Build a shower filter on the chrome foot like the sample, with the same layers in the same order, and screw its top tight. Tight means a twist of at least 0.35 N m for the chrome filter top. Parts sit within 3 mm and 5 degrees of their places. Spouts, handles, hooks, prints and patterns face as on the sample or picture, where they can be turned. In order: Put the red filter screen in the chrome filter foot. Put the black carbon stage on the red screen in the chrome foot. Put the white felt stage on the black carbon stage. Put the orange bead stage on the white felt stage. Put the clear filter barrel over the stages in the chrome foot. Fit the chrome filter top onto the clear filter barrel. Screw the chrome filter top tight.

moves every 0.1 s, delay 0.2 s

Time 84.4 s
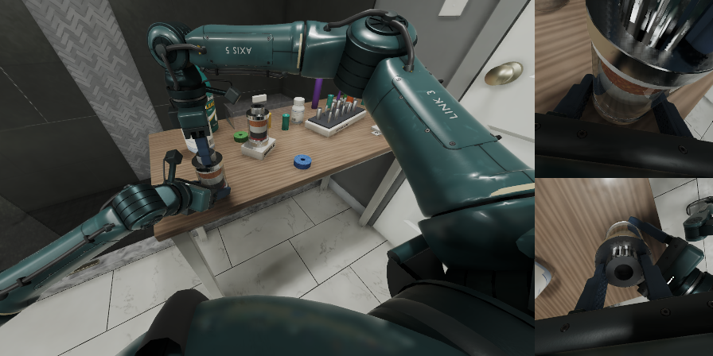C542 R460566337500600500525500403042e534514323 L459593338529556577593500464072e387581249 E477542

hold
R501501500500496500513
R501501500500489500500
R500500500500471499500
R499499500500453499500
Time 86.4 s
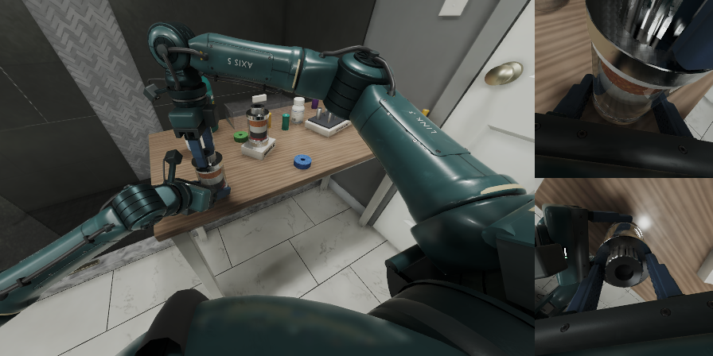C542 R460567337500600500493500600055e533525327 L459593338529556577594500465072e387581249 E477542

R500500500500442499500
R500500500500442499500e498501500
R499500499499442499500
R500500500499443500500
R500500500499443500500
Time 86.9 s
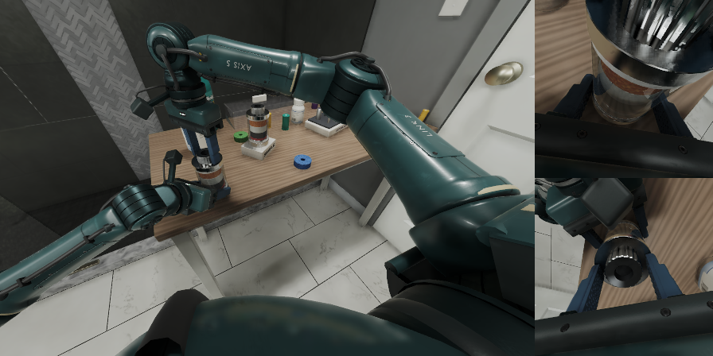C542 R460567337500600500410500544055e532527327 L459593338529556577594500465072e387581249 E477542

R500500500500442500500
R500500500500442500500
R500500500500442499500
R500500500500446499500
R500500500500466500500
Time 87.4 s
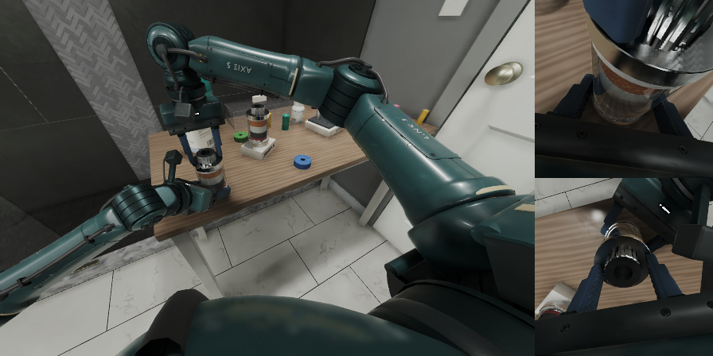C542 R460567337500600500416500445055e532529327 L459593338529556577594500465072e387581249 E477542

R500500500500487500500
hold
hold
R500500500500508500483
R500500500500518500500
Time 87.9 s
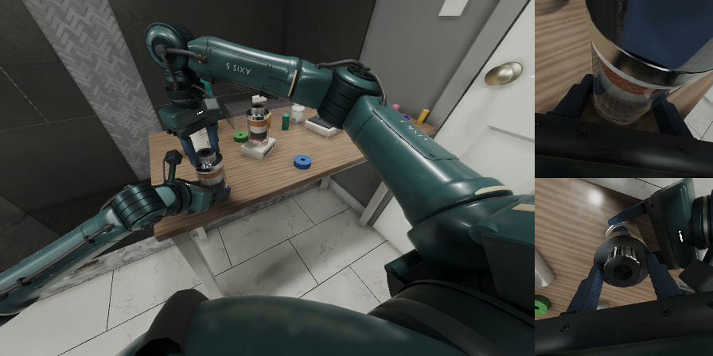C542 R460567337500600500446500416055e532529327 L459593338529556577594500465072e387581249 E477542

R500500500500535500500
R500500500500548501500
R500500499500548501500
R500500500500543500500
R500500500500539500495e501495499
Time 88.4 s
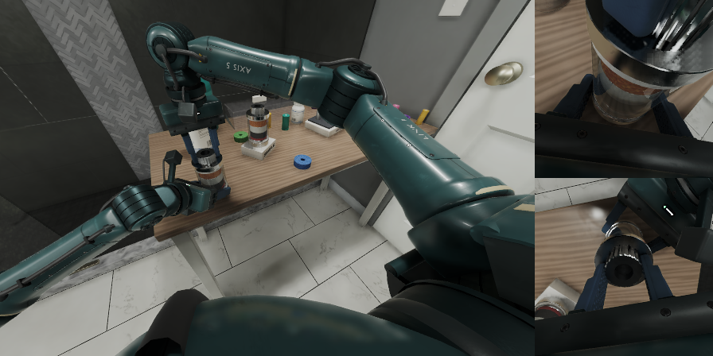C542 R460567337500600500410500457042e532529327 L459593338529556578593500465072e387581249 E477542

R500500500500538501500
R500500499500538501500
R500500499500539500500
R499500499500539500500
R499500500500538500500
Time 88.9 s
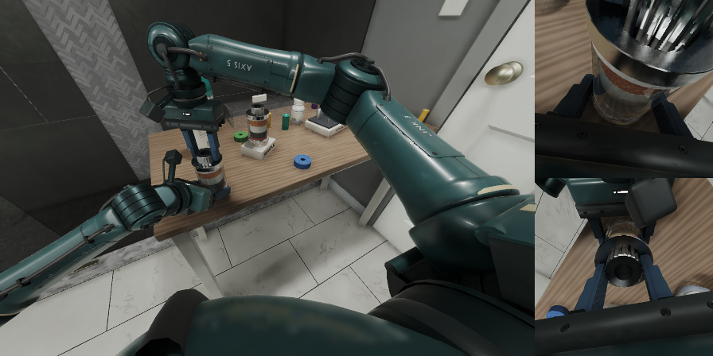C542 R460566337500600499403500526042e532527327 L459593338530556578593500464072e387581249 E477542

R500500500500538500500
R500501500501539500500
R500501500501539500500
R500501500500538500500
R500501500500538500500
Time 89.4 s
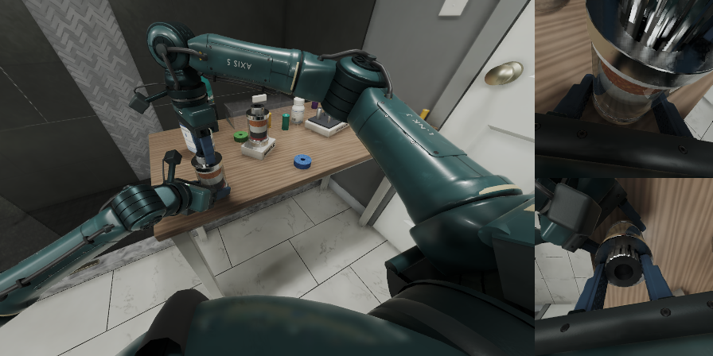C542 R460566337500600499443501582042e533526327 L459593338530555578594500465072e387581249 E477542

R500501500501539500500
R500500500501539500500
R500501500500538500500
R500501500500538500500e500494499
R500500500501539500500
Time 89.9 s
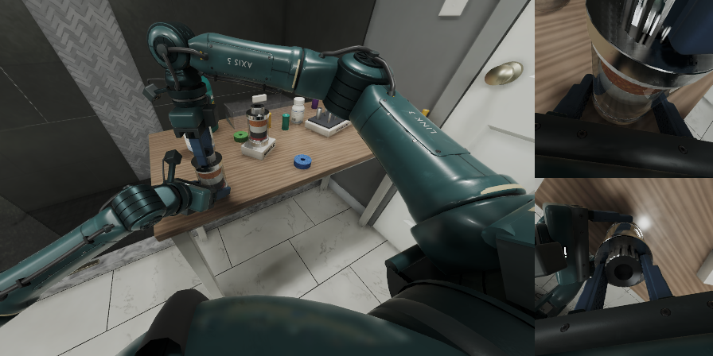C542 R460566337500600499509501600042e533525327 L459593338530556578594500465072e387581249 E477542

R500500500501539500500
R500501501500538500500
R500501501500538500500
R500501500500538500500
R500500500501539500500
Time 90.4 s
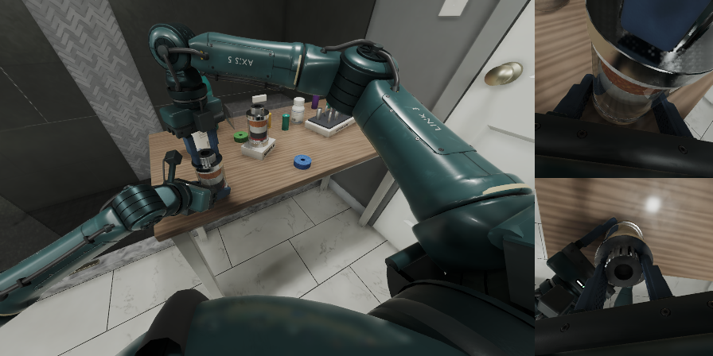C542 R460567337499600499571501570042e534523326 L459593338530556577594499465072e387581249 E477542

R500500500500539500500
R500500501500538499500
R500500501500538499500
R500501500500539500500
R501501500501539500500
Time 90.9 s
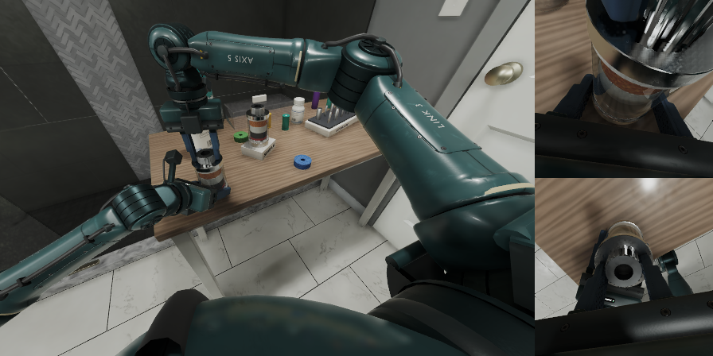C542 R460567337499600500600501509042e534521326 L459593338530556577594499465072e387581249 E477542

R500500500500538500500
R500500501500538499500e498493497
R500500501500539499500
R501500500500539500500
R501501500500538500500
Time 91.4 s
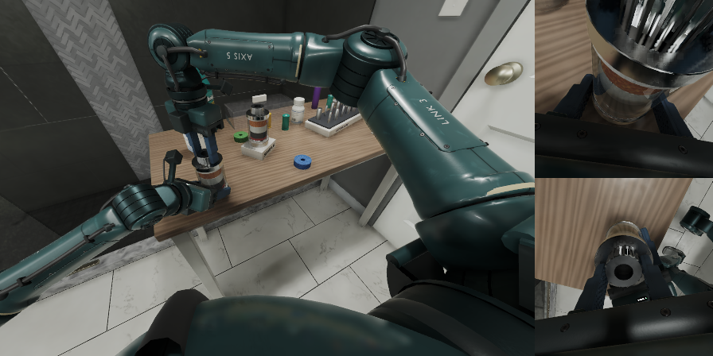C542 R460567337500600500582500442042e534518325 L459593338530556577594500465072e387581249 E477542

R501500500500537500500
R500500500500533499500
R500500500500527499500
R500500500500516500500
hold
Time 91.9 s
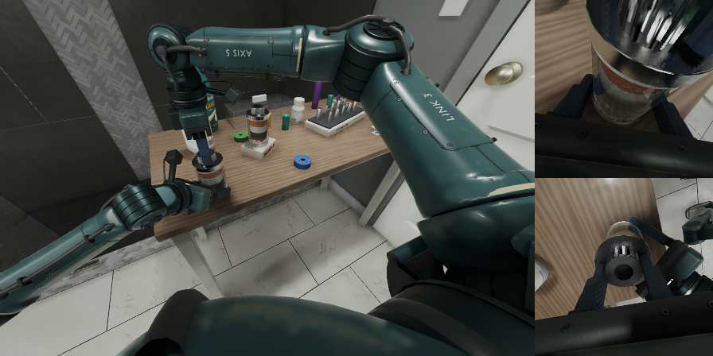C542 R460567337500600500530500405042e534516324 L459593338530556577593500464072e387581249 E477542

hold
hold
R500500500500496499512
R500500500500489499500
R500500500500471500500
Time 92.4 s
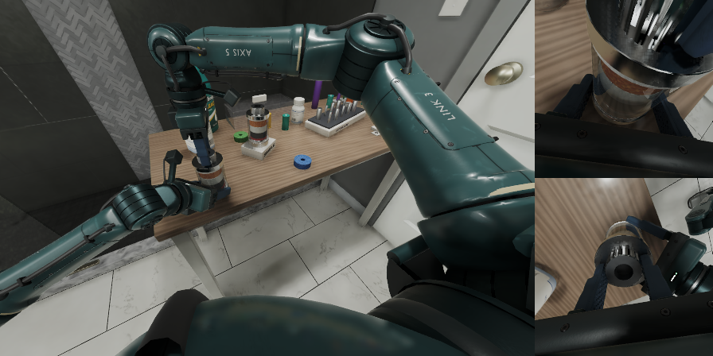C542 R460567337500600500522500402044e534515324 L459593338529556577593500464072e387581249 E477542

R500500500500453500500
R500501500500444500500
R500500500499443500500
R500500500499443499500
R500500500500442500500
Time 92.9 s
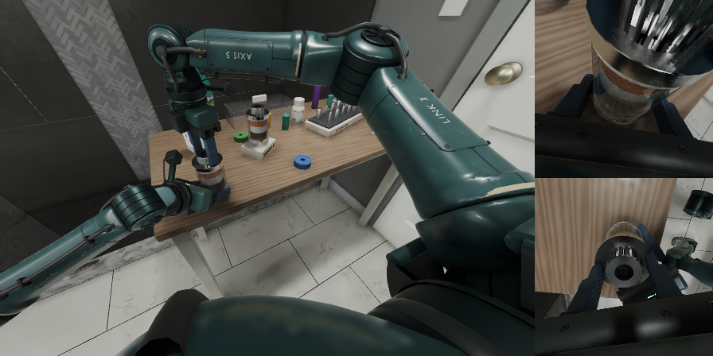C542 R460567337500600500579500439054e534518325 L459593338529556577594500465072e387581249 E477542

R499500499500442500500
R500500500500442500500
R500500500500442500500
R500500500500442500500e500503501
R500500500500443499500
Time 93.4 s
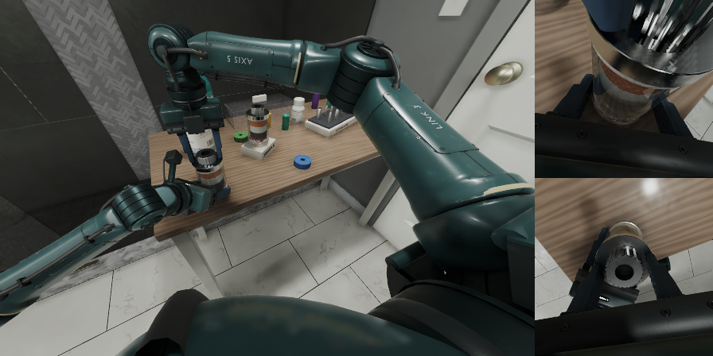C542 R460567337499600500592501538054e534522326 L459593338529556577594500465072e387581249 E477542

R500500500500443499500
R500500500499442499500
R500500500499442500500
R500500500499442500500
R500500500500443500500
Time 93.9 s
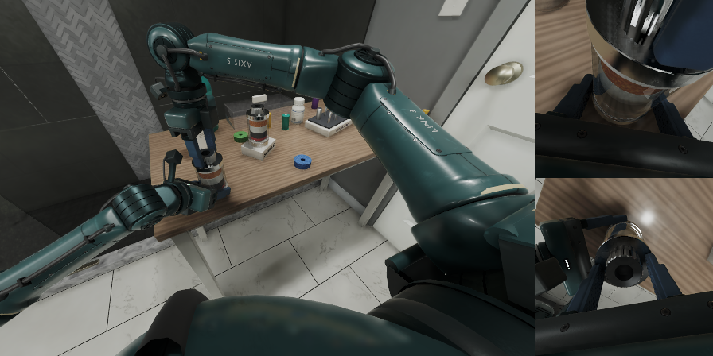C542 R460567337500600499514501599054e533524326 L459593338529556577594500465072e387581249 E477542

R499500500500443500500
R500500499500442500500
R500500500500442500500
R500500500500442499500
R500500500499442499500
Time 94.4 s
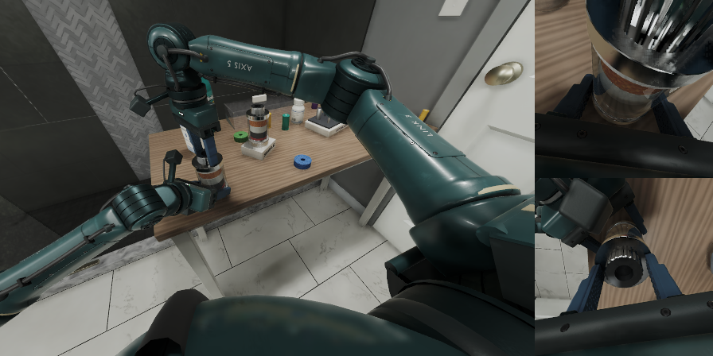C542 R460567337500600500421500562054e533527327 L459593338529556577594500465072e387581249 E477542

R500500500499443499500
R500500500500443500500
R499500500500442500500
R500500500500442500500
R500500500500446500500
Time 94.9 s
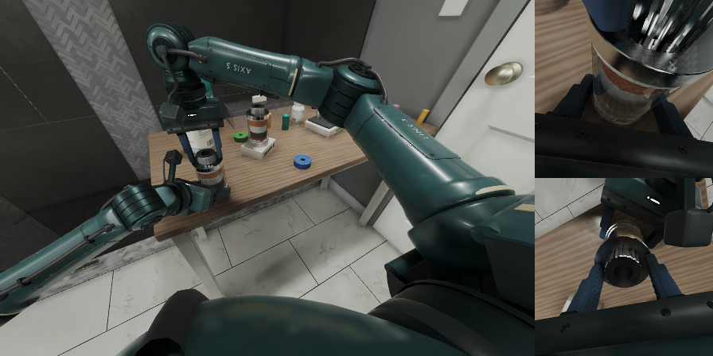C542 R460567337500600500407500463054e532529327 L459593338529556577594500465072e387581249 E477542

R500500500500466500500
R500500500500487499500
hold
R500500500500500500500
R500500500500501500483
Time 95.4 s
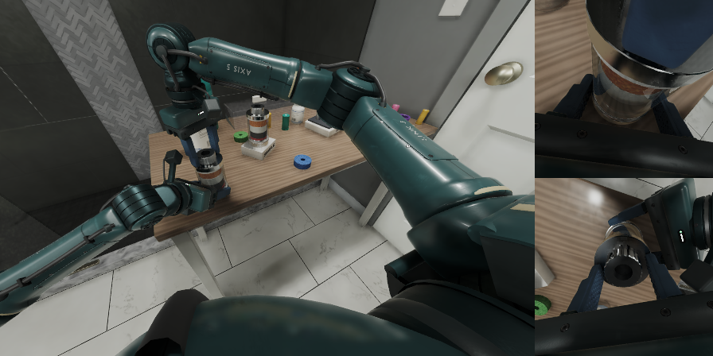C542 R460567337501600500446500416054e532530327 L459593338529556577594500465072e387581249 E477542

R500500500500508500500
R500500500500517500500
R500500499500526500500
R500500499500534501500e501496500
R500501499500538501500
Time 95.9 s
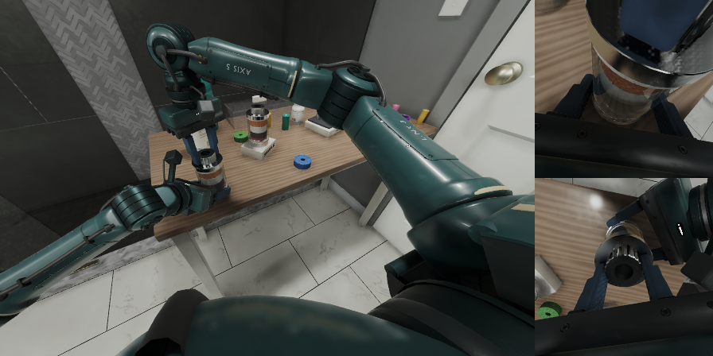C542 R460567337501600500433501426042e532530327 L459593338530556578593500464072e387581249 E477542

R500501500500538501500
R499501500500538500500
R499501500500539500500
R500501499500539501500
R500501499500538501500
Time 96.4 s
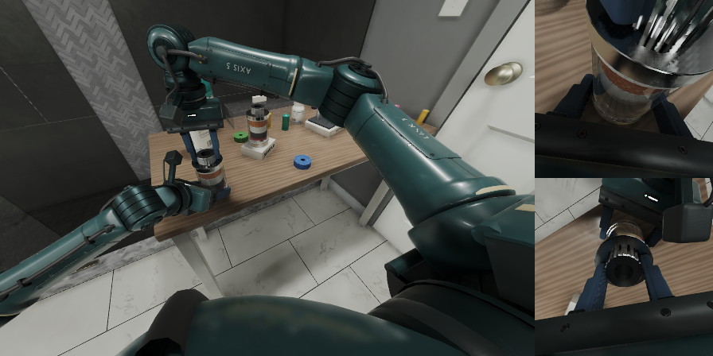C542 R460567337501600500401501484042e532529327 L459593338530556578593500465072e387581249 E477542

R500501500500538501500
R499501500500538500500
R499501500500539500500
R499501500501539500500
R500501500501538501500e503493499
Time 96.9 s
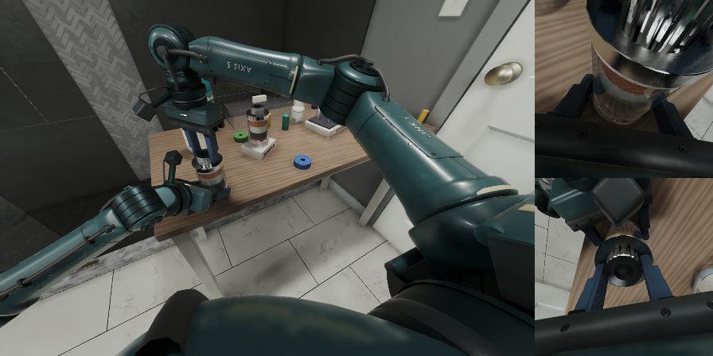C542 R460567337501600499414501552042e532528327 L459593338530556578594500465072e387581249 E477542

R500501500501538501500
R500501500501538500500
R499501500501539500500
R499501500501539500500
R500501500501538500500
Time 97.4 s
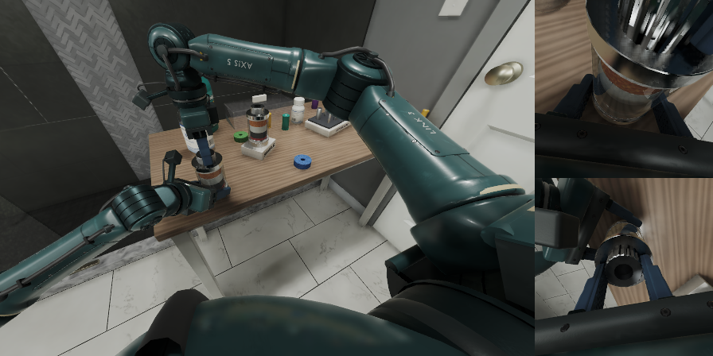C542 R460567337500600499467501595042e533525327 L459593338530556578594500465072e387581249 E477542

R500501500501538500500
R500501500501538500500
R500501501500539500500
R500501501500539500500
R500500500500500500500 L500500500500500500500
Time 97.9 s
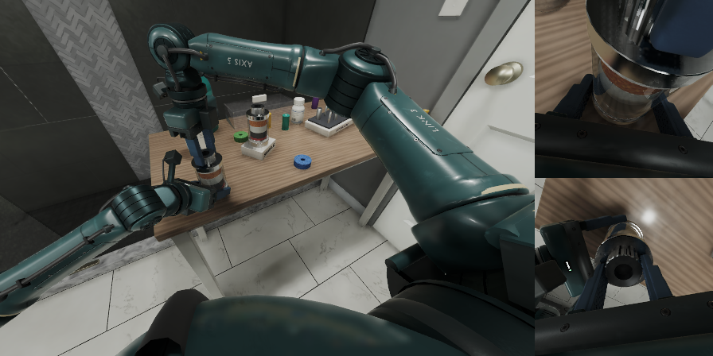C542 R460567337500600499535501594042e533524326 L459593338530555578593499464072e387581249 E477542

hold
hold
hold
hold
R500500500500495500538 L502500499500504499529
hold
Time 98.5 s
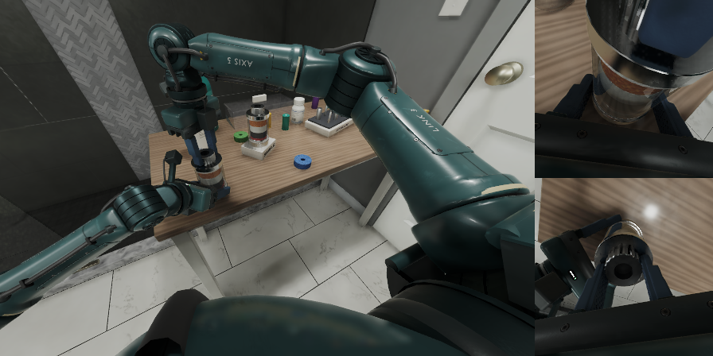C542 R460567337500600499545501589042e533523326 L459593338527556578594500467072e387581249 E477542

hold
hold
hold
hold
hold
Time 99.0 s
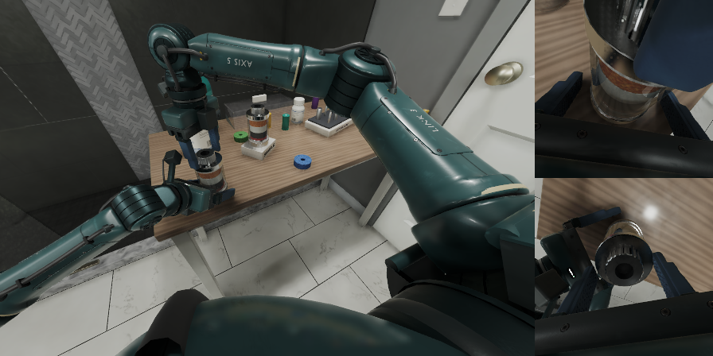C542 R460567337500600499541501591075e533524326 L459593338530556577593499464101e387581249 E477542

R500493498500500500500 L498496495
R501483497 L495489485
R505472495 L491479474
R510465490 L488471466
R516466486e514476494 L487467465
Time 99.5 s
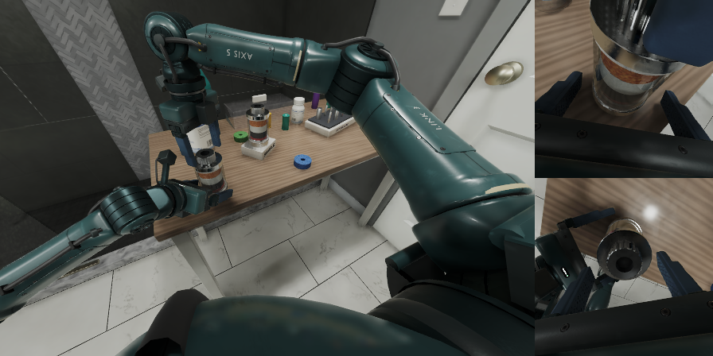C542 R461562336500600499541501591080e533522326 L458590334530555577593499464101e385580247 E477542

R520472482e520475493 L489466467
R519481482e519482495 L491470473
R516488485 L493476481
R511493490 L496484489
hold
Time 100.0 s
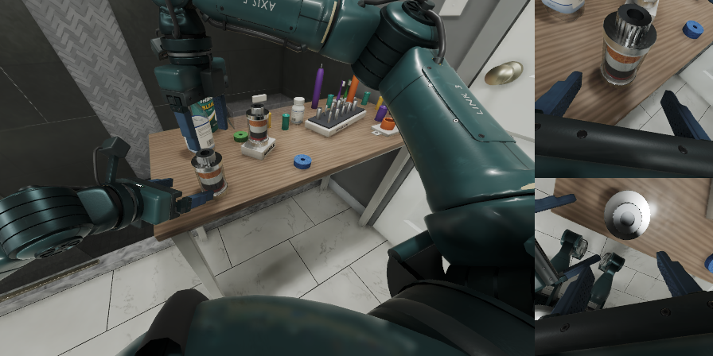C542 R469548328499600500541501591080e541512323 L452573318530555577593499464101e376571239 E477542

hold
hold
hold
hold
hold
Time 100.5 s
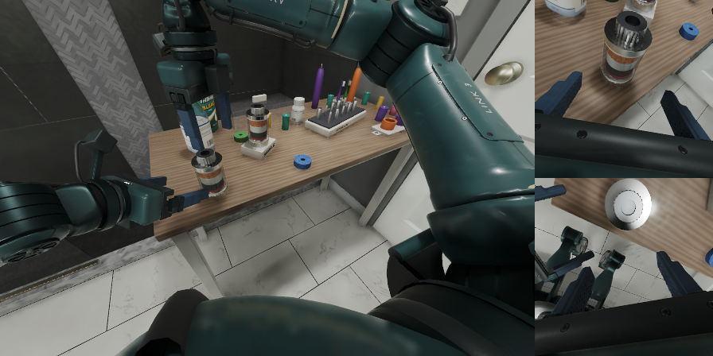C542 R471547326500600499541501591080e543511323 L451570316530556577593499464101e374568239 E477542

hold
hold
hold
hold
hold
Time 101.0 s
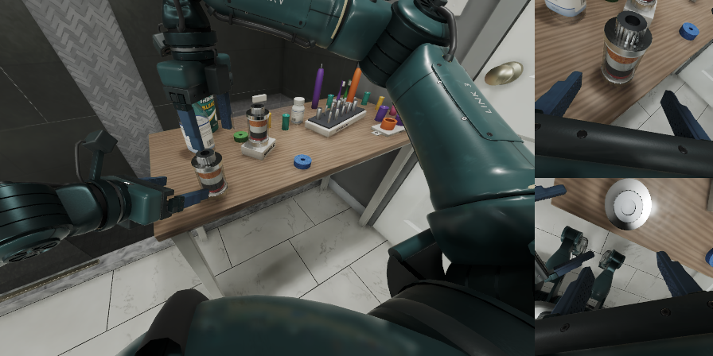C542 R471547326500600499541501591080e543511323 L451571316530556577593499464101e374568239 E477542

done
